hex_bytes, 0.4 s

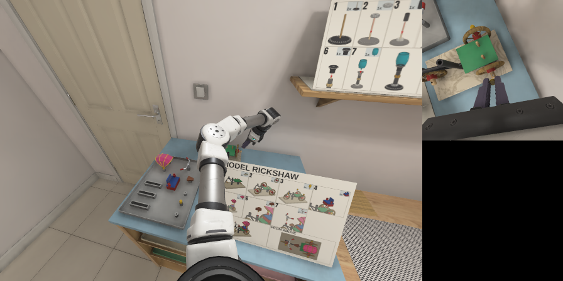R 190 515 616, -38 91 17, 41 0 91, 11. Base. Head 9 38. Camera 626, 0 62 79, 100 0 0

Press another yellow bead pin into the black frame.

8587F68727F98077EEFF8800800800800800
